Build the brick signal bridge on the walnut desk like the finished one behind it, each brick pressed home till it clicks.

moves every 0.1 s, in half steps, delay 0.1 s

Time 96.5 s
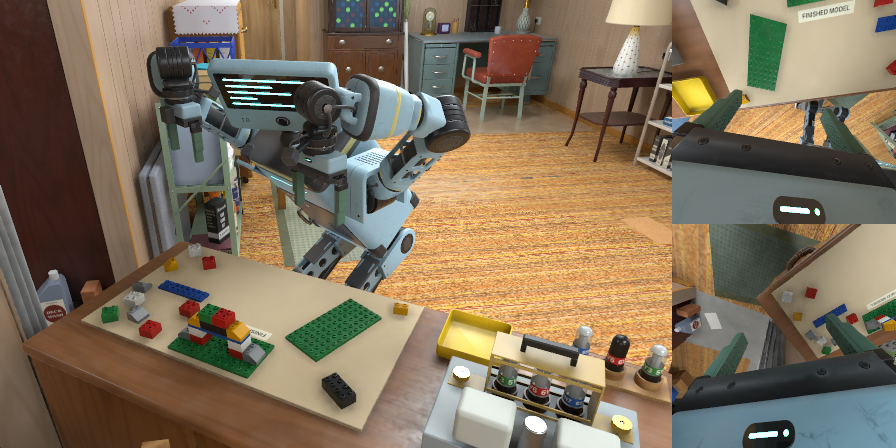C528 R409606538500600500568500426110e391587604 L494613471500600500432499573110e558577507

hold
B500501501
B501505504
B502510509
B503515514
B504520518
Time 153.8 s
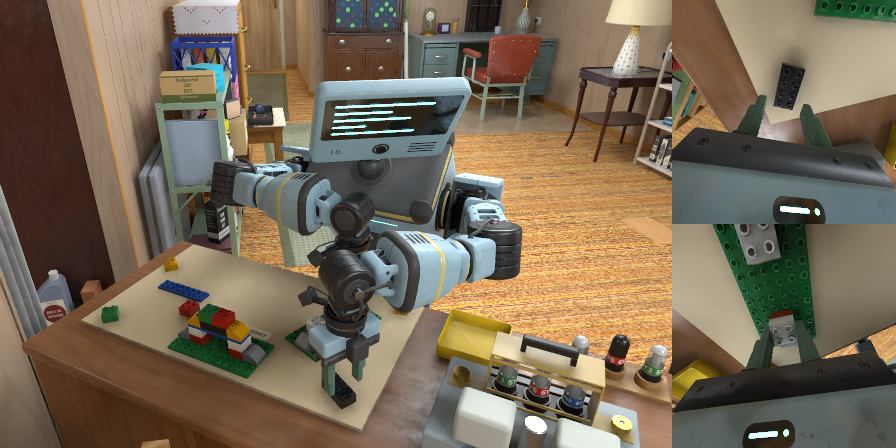C528 R509665464500600501431499572030e444611505 L504663408500600500583500556048e573617444

R502524500
R500522500
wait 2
R500510500
R500502500500500500518
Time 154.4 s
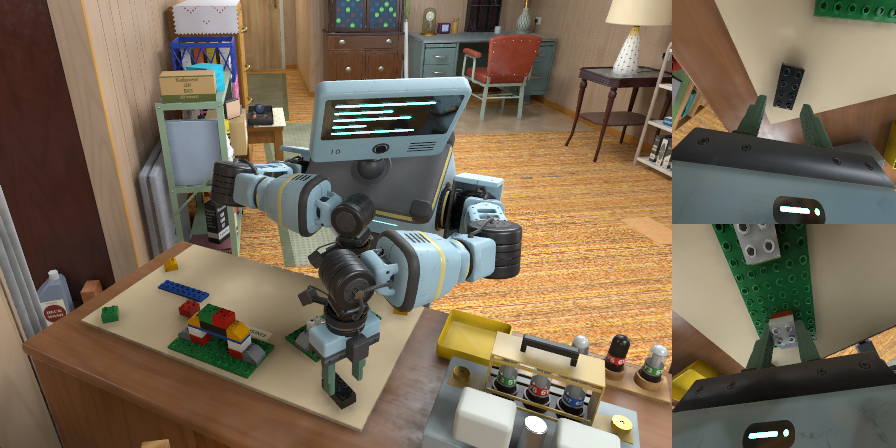C528 R509666464499600500431500573030e444611505 L504663409500600500583500556048e573617444

R500500500
hold
hold
R500494500
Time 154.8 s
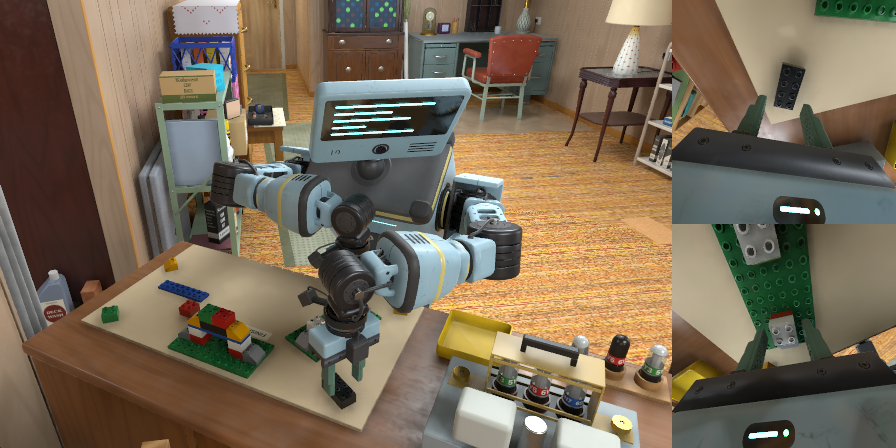C528 R509666464499600500431499573048e444611505 L504663408500600500583500556048e573617444

R498476500e501482506
R489458502500494500500
R453454512500474500500
R413462521500452500500
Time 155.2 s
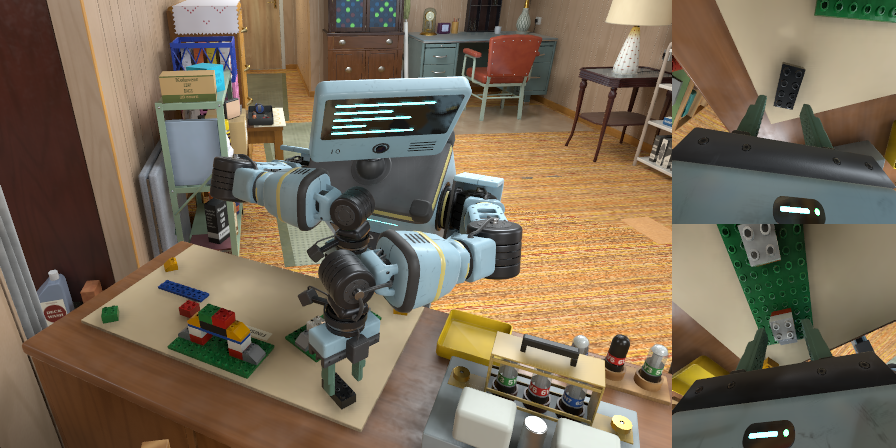C528 R509662464500600500431500572048e444608507 L504663408500600500583500556048e573617444

R391474527500440500500
R389486531500438500500
R389492529500436500500
R387498528502436502500
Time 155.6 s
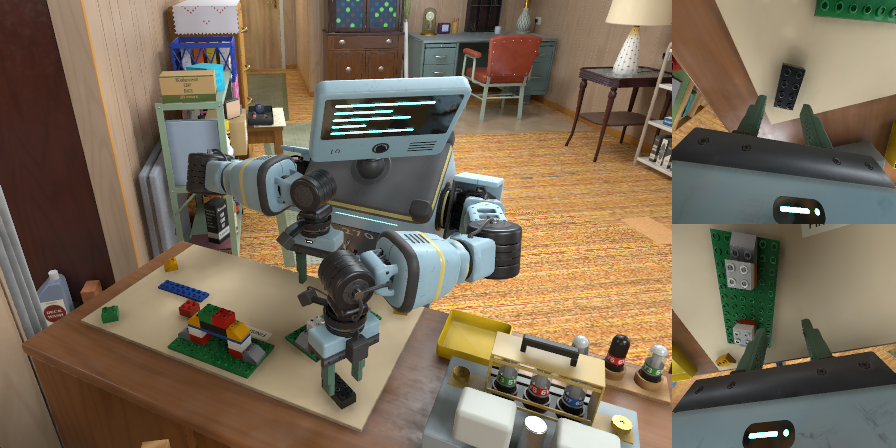C528 R487655470500600500407500537048e426609516 L504663408500600500583500556048e573617444

R387500528502436502500e429522564
R389502529500436500500e435520569
R389504531500436500500
R389506531502436502500
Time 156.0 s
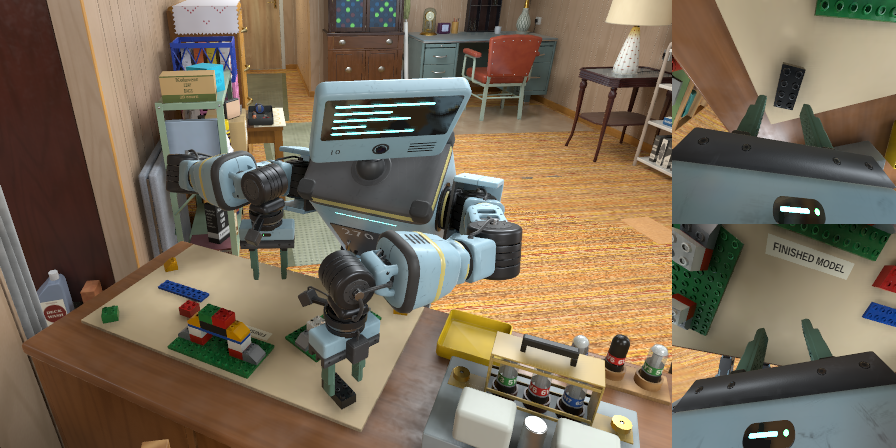C528 R462654476500600500401500490048e410615531 L504663408500600500583500556048e573617444

R389510529502436502500
R389510527500436500500
R389514529500436500500
R389518529502436502500e471522568
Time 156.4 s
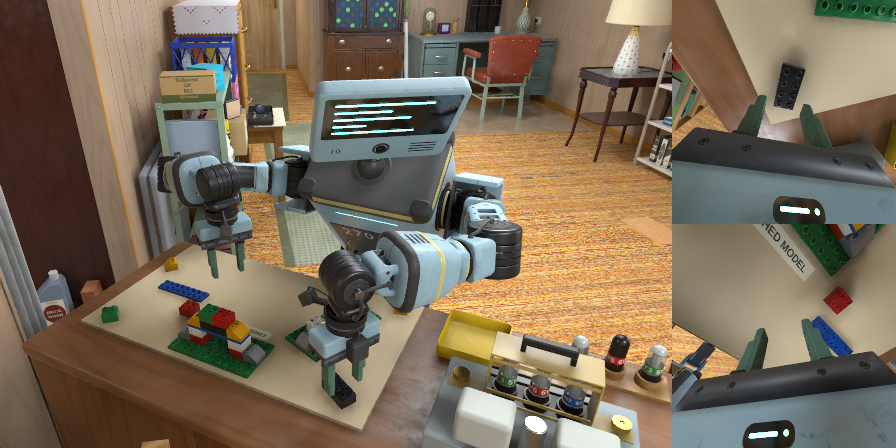C528 R438656483500600500417500445048e399622546 L504663408500600500583500556048e573617444

R398524526502440502500e479516561
R411528522500448500500
R440532516500464500500
R468532508500480502500
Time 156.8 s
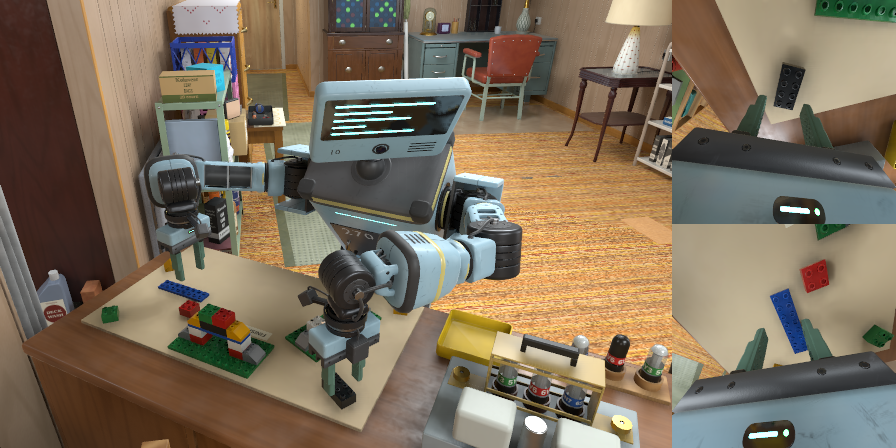C528 R415661489500600500448500414048e393627560 L504663408500600500583500556048e573617444

R489520502
hold
R500500500500500500500
hold
R500502498
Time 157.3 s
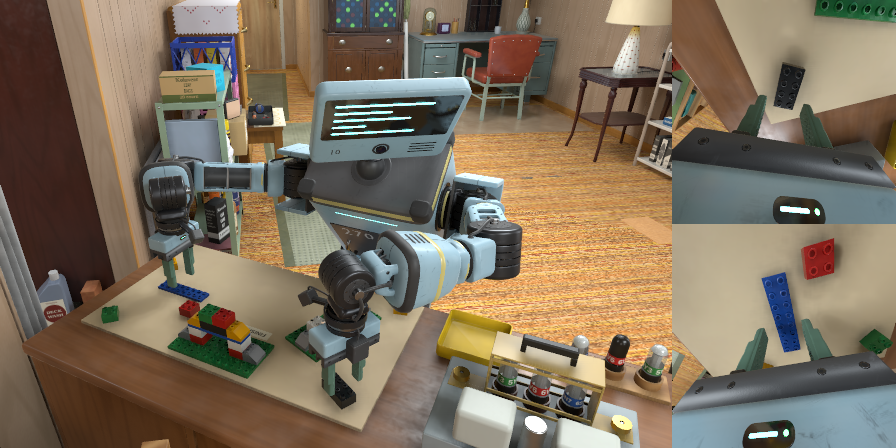C528 R411666490500600500456500410048e393629563 L504663408500600500583500556048e573617444

R502516498
R503530496
R500534498
R498528498
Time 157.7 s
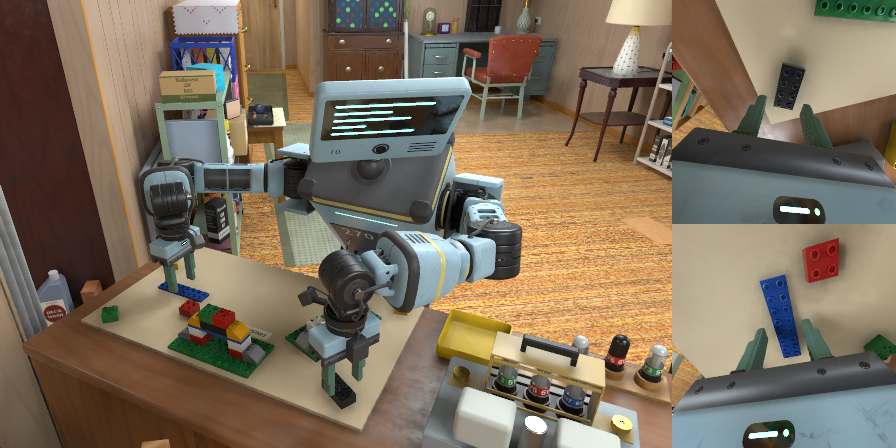C528 R411670490500600500456500410048e393631563 L504663408500600500583500556048e573617444

R500518500
R500508500500498498460
R500504500500498498460
R500500500500500500460
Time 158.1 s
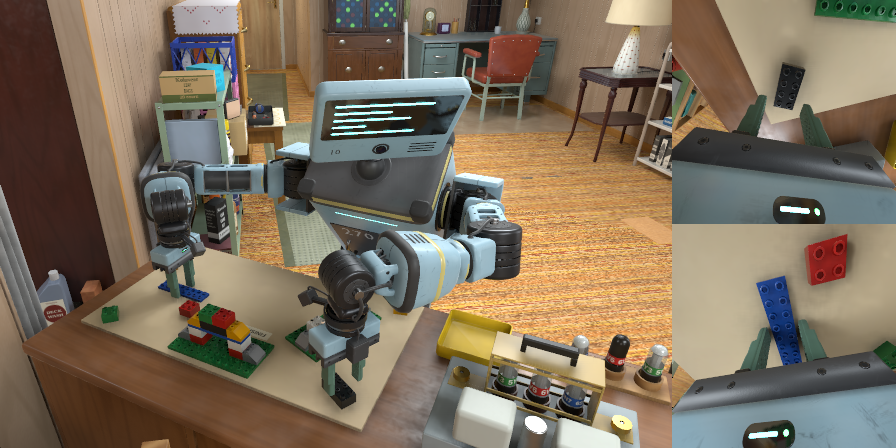C528 R411673489500600500457500410033e392632563 L504663408500600500583500556048e573617444

hold
R502498500
R507482497500504500500
R518464493500512500500
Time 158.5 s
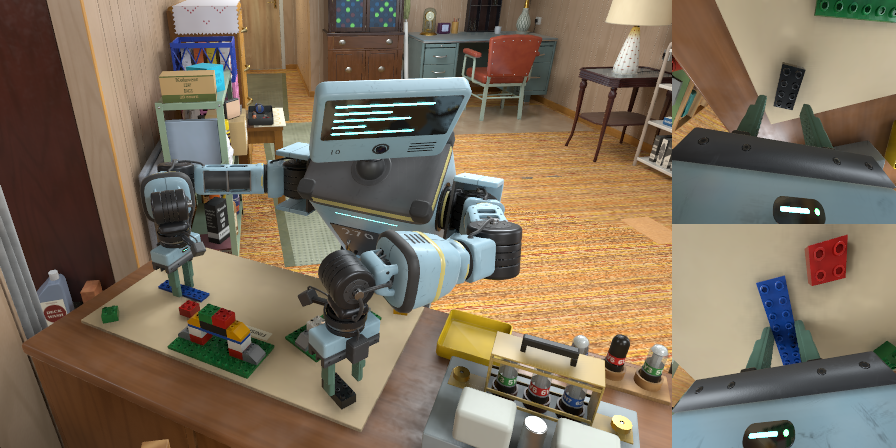C528 R411673490500600500456500410031e392632563 L504663408500600500583500556048e573617444

R548456482500530500500
R576458471500548500500e516472448
R594464466500556500500e524468433
R598470463500560500500e529468430
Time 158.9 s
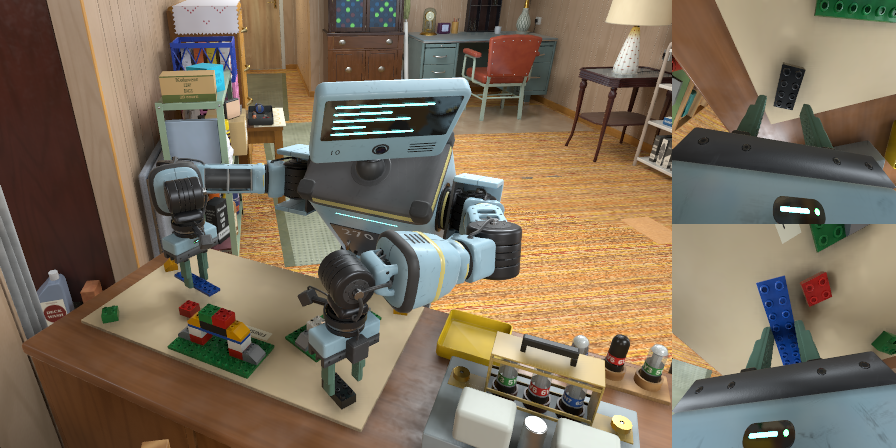C528 R423664485500600500434500425031e394628556 L504663408500600500583500556048e573617444

R601474461500562500500
R600480463500564500500
R601480461498564500500
R600484463498562498500
